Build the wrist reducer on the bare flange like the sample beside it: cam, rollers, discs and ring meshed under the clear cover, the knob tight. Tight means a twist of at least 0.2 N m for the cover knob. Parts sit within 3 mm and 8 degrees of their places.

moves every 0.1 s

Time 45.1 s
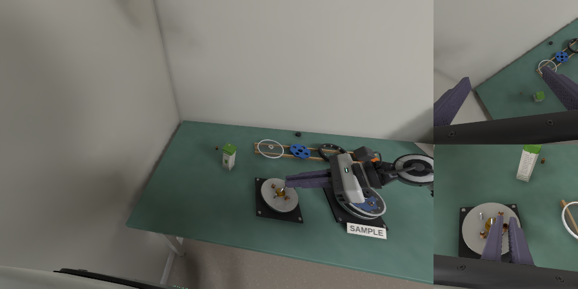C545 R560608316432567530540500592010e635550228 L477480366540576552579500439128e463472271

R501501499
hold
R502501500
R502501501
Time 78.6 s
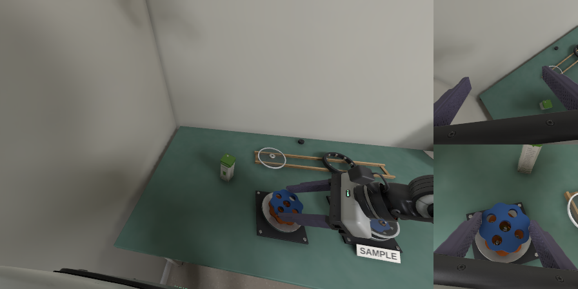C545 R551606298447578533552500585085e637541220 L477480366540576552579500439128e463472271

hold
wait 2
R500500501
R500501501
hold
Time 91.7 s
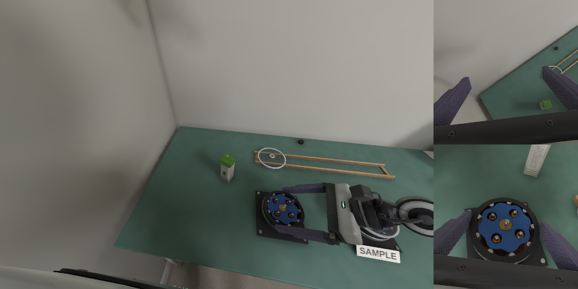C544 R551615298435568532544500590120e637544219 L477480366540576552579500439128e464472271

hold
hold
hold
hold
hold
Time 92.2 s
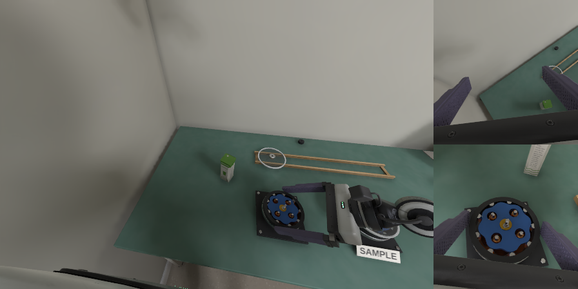C545 R551616298435568533544500590128e637544219 L477480366540576552579500439128e464472271

hold
R500487500
R501474502500500500460
R504469512500501500460
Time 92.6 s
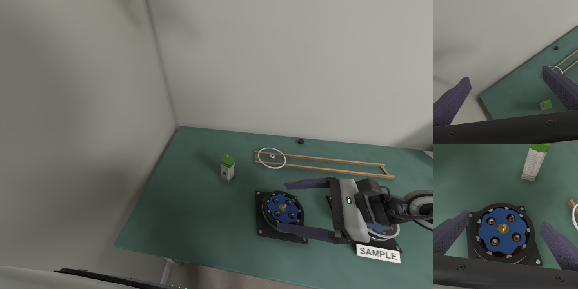C545 R552608299435569533545499590128e637542217 L477480366540576552579500439128e464472271

R506471525499501499460
R510482539498501498500
R513494549498502497460
R514503553499503497460e493506540
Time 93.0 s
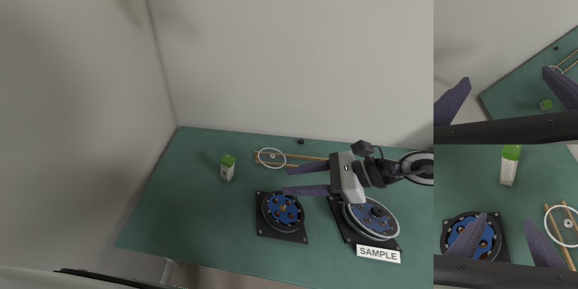C545 R556602316438571532547500589057e636544228 L477480366540576552579500439128e464472271

R514507553499503496474
R514510552498503496500
R514513552498503496500
R515515552499503496500
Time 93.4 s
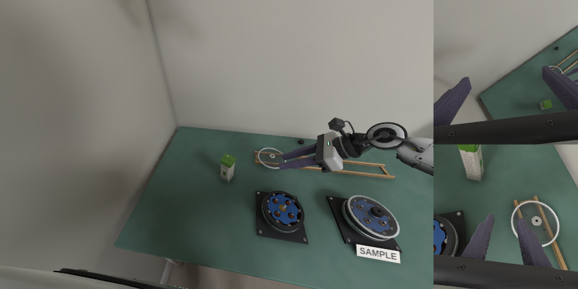C545 R562607339443575532550501587042e630547246 L477480366540576552579500439128e464472271

R514516549499503496500
R511514540
R508511529500502498500
R505507516
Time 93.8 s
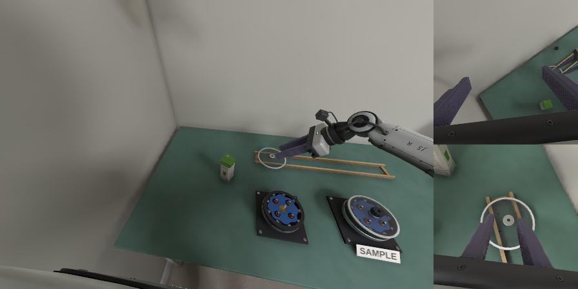C545 R566612354446578532552501586042e622551260 L477480366540576552579500439128e464472271

hold
hold
hold
R496506504
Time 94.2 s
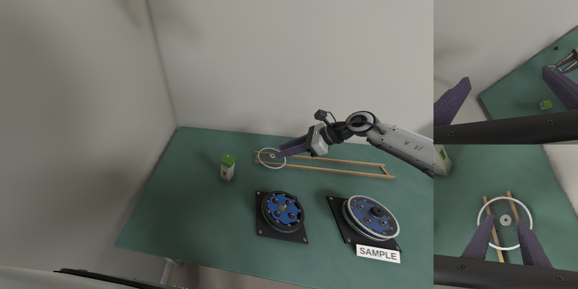C545 R566612355446578533552500585042e621551261 L477480366540576552579500439128e464472271

R491512508
R489516509
R491516508
R494515505501500500500
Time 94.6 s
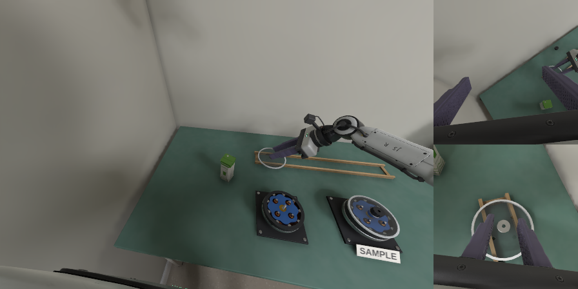C545 R562619359446578533552500586042e617554265 L477480366540576552579500439128e464472271

R498513501
R501508500
hold
hold
R499499500500500500472
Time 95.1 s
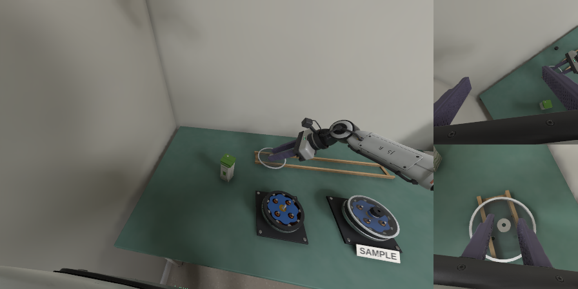C545 R562622359446577533552500585042e616556265 L477480366540576552579500439128e464472271

hold
R500500500
hold
hold
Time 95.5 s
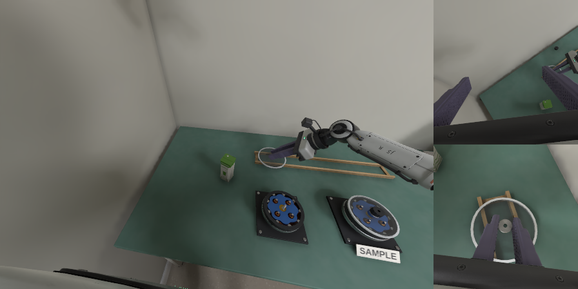C545 R562622359446578533552500585024e616556265 L477480366540576552579500439128e464472271

hold
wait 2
R499492494
R498482485e514486488
R496476472500498500500
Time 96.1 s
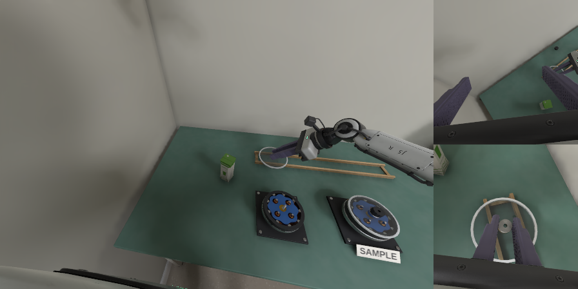C545 R561617354446578533552499585024e619553263 L477480366540576552579500439128e464472271

R494475460500496500500
R492477454499495500500
R491478452499494500500
R491481451499494501500
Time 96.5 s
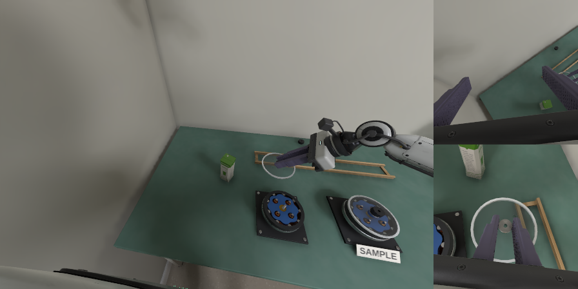C545 R558607335445578530546499589023e628547250 L477480366540576552579500439128e463472271

R492483450499494501500
R492486449499494501500
R491488448499494500500
R491494448500495500500
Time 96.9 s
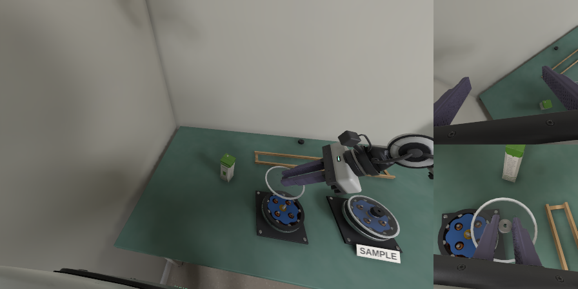C545 R554601312443578525539499592023e634543235 L477480366540576552579500439128e463472271

R492500451500495500500
R493507461499496501500
R495510474
R498508487
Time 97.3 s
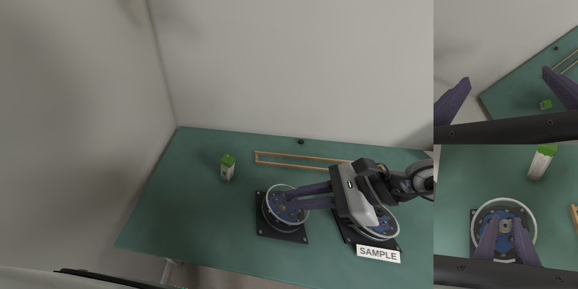C545 R552604298441578523535499594023e637542224 L477480366540576552579500439128e463472271

R500503496
hold
hold
R500502500
R500504500
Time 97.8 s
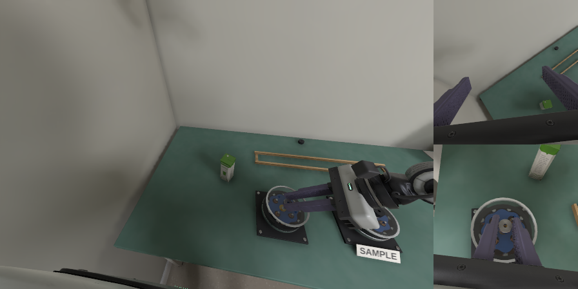C545 R552605297441578522535500594023e637542223 L477480366540576552579500439128e464472271

R499505500
hold
R500501500
R500501499
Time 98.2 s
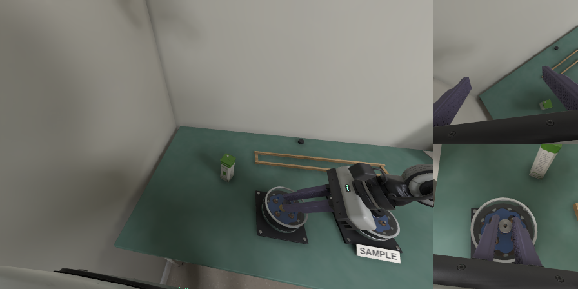C545 R552606297441578522535500594023e637542223 L477480366540576552579500439128e464472271

R501501499
R502501500
R501501500
R500500501
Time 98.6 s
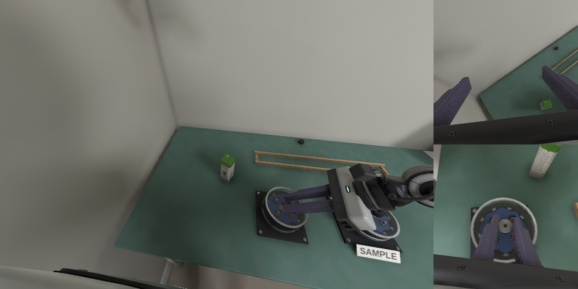C545 R552606297441577522535500594023e637542223 L477480366540576552579500439128e464472271

R500501500
R500501500
R500501499
hold
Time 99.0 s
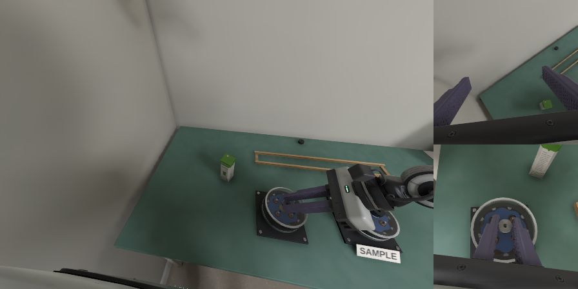C545 R552607297441578523535500594023e637543223 L477480366540576552579500439128e464472271

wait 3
R500500499
hold
hold
R500503499
R500506499
R500506499500498500500
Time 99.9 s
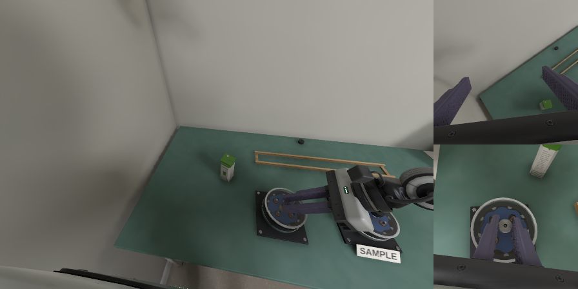C545 R552608297441577523535499594023e637543223 L477480366540576552579500439128e464472271

R500504499
R500502499499500500500
R500502499499503499500
R500503499
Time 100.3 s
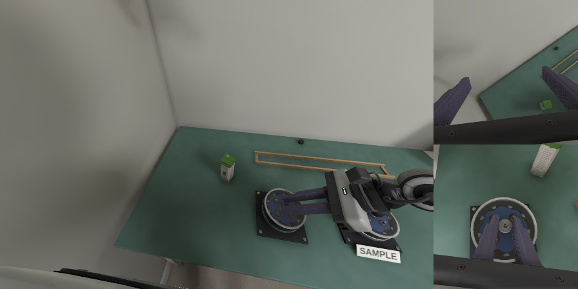C545 R552609297441578523536499593024e637543223 L477480366540576552579500439128e464472271

R500503499500499500500
R500502499
R500501499499499500500
hold
